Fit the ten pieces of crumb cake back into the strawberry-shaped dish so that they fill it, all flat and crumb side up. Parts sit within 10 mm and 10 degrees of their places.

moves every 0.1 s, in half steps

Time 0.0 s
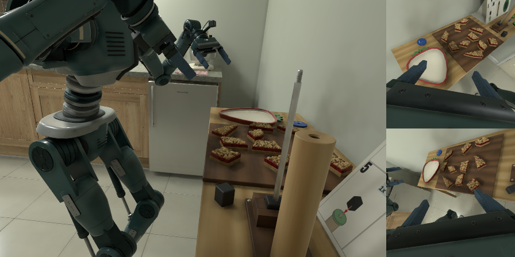C520 R498514397557566549534535413110e422520326 L529524507552564443420512441110e464546570

hold
R497502495504498498500 L505502497501498502500
R494504485512494496500 L513506491503496505500
R490504478515492494500 L519508485504494507500
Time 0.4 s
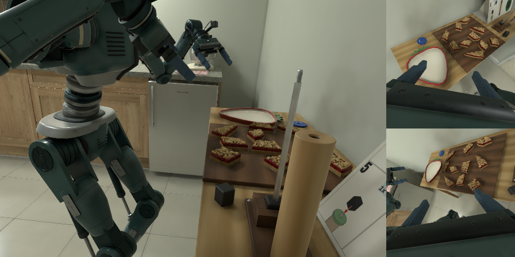C520 R497514396556564553537538415110e417520326 L530524507551565444421511440110e465544571

R484506474514492492500e441534513 L518508483504492507500
R480508475514494492500e459568529 L518510483504492507500
R479510473516494492500e466582538 L518510483504492507500
R464516467520490491500e455592556 L520510478505490509500
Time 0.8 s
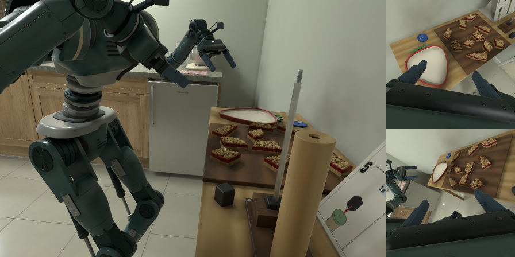C520 R492516389557552564545546423110e407532332 L535527502551570450425508435110e470538574

R443522460524488490500e441602577 L523514472507488512500
R422526460527486488500e434602597 L522516465506486515500
R411528466529484487500 L520518465506484515500
R404524477529484487500 L515518465507484512500
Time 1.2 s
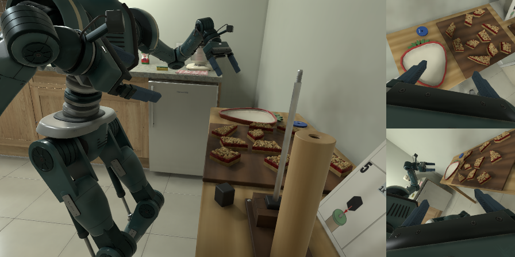C520 R475521381554531579557555439110e394553351 L539531495547578459431504427110e481526575

R397520485529484487500 L510518463508486514500
R396512492529484487500 L504518461506486515500
R397506498529482487500e442508574 L503518462506486515500
R413502503526484489500e433486549 L499516469507488512500
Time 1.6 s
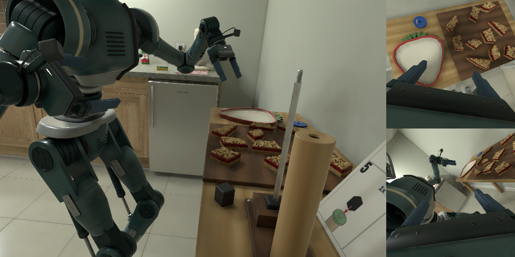C520 R453524379547508588568560458110e382560371 L540535487542585468439500421110e495529565

R436498503519488490500e450484534 L498510479505490509500
R462496502511492494500 L498506488503494505500
R485498501
hold
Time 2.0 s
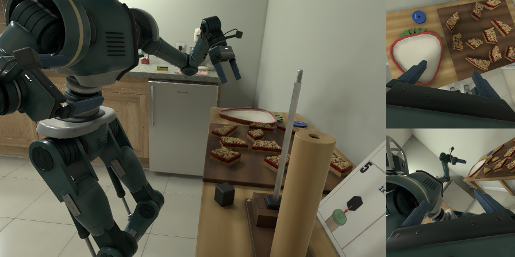C520 R446523379543500590572560465110e374558376 L540536485541587471442500418110e499530560

hold
hold
B501498500
B504494500
B507489500
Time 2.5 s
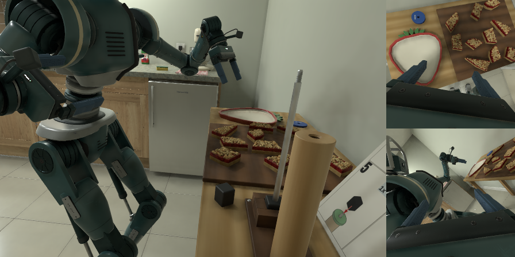C520 R447523378543500590572560466110e375558375 L541536483541587471442500418110e499530559

B510484500
B513479500
B516475500
B518471500
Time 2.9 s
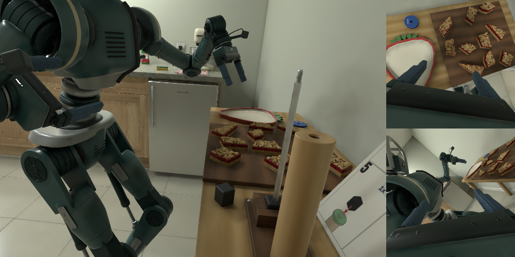C520 R450523367543500590572560466110e378558365 L544536472541587471442500418110e502530549

B520468500
B522466500
B523464500
L500500500 B523463500
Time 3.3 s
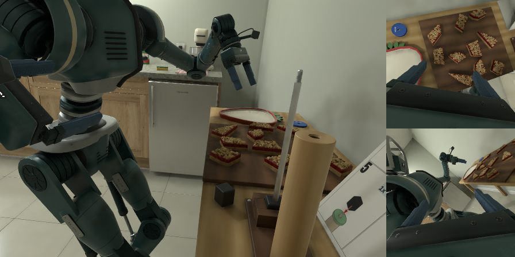C520 R455523350543500590572560466110e383558349 L549536455540587471442500418110e507530532

B523463500
B523464500
B522465500
B521468500
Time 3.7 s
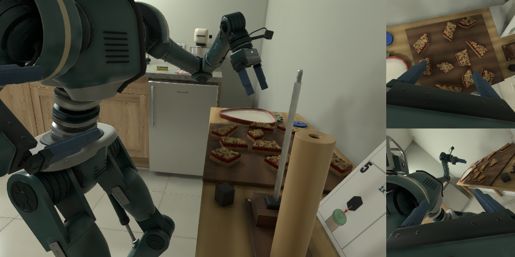C520 R460523334543500590572560466110e388558331 L554536439540587471442500418110e513530514

B519471500
B516474500
B513478500
B511482500
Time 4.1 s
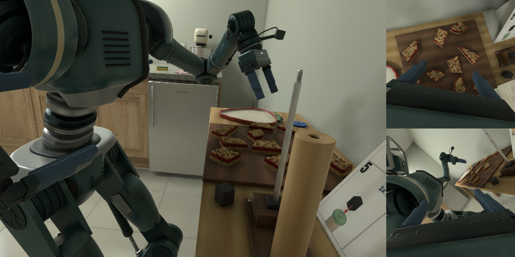C520 R464523320543500590572560466110e392558318 L558536425541587471442500418110e517530501

B508487500
B505493500
hold
hold
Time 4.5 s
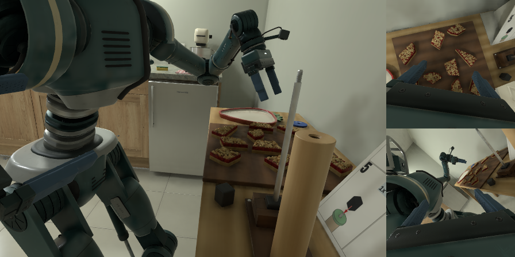C520 R465523317543500590572560466110e394558314 L559536422541587471442500418110e518530497

hold
hold
L508502494503504501460
L518506486504508500460
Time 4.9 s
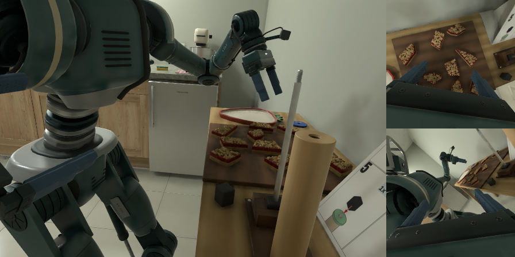C520 R465523317543500590572560466110e393558314 L560536421540587472441501420101e519530497

L529510478506514499460
L540514469509520500463
L552520461511526499500
L558528456510530497500
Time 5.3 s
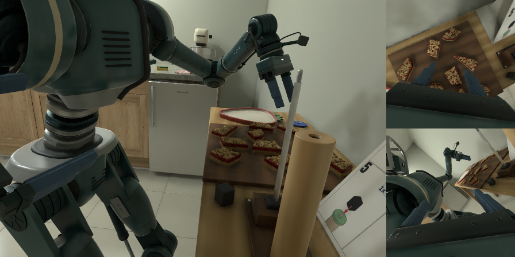C520 R465523317543500590572560466110e394558314 L569540414536589471428506431065e524531490

L561532454510532497500
L561536454508532498500
L561540454506534499500
L563544453503534501500
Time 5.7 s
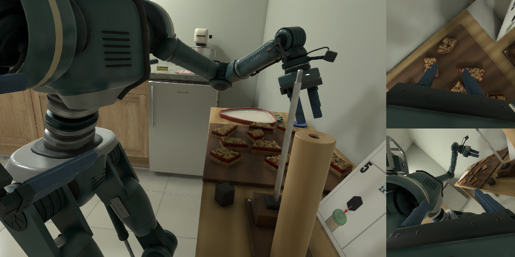C520 R465523317543500590572560466110e394558314 L583548404529590468413510451060e530531480

L563548453497536504500
L560550455495536507500
L554548460493532508500
L545542465491528509500
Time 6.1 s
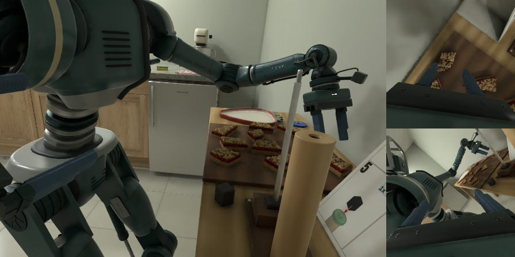C520 R465523317543500590572560466110e394558314 L595558394514590459404503474060e535531468

L533532473492520506500
L523520483493514504500
L511510492
hold
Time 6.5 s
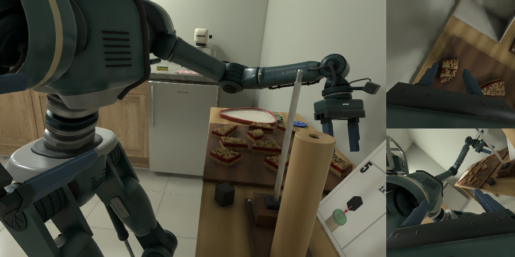C520 R465523317543500590572560466110e394558314 L599562391508589455402500483060e537529461

hold
hold
L499516503
L499534503
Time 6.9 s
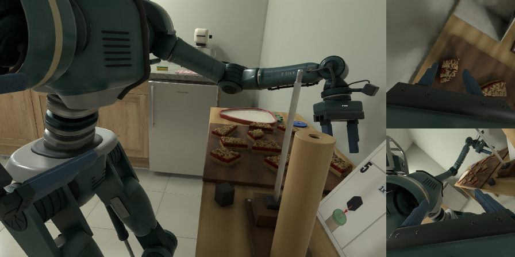C520 R465523317543500590572560466110e394558314 L599564391508589455402500482060e536530461

L499540503
L500534500
L500520500
L500508500
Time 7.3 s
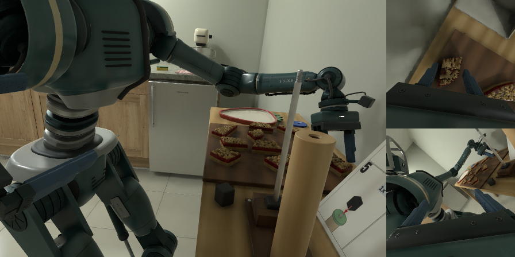C520 R465523317543500590572560466110e394558314 L599570392508589455402500482060e535533461

hold
L500500500502498499495
hold
L500500500500500500500
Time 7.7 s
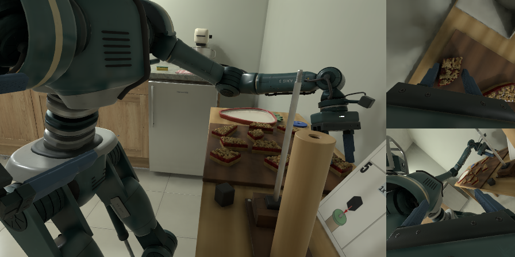C520 R465523317543500590572560466110e394558314 L599570392509589456402500482055e535533461

L500500500500500500495
hold
L500500500500500500495
hold
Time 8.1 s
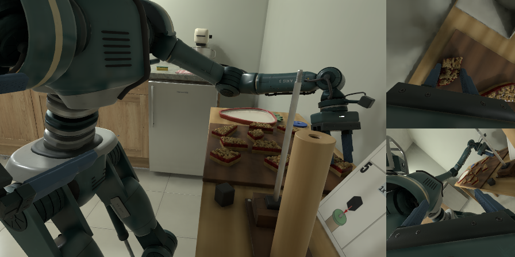C520 R465523317543500590572560466110e394558314 L599570392509589456402500482045e535533461

L500500500500500500495
hold
hold
L500498500
L500486500500500500505
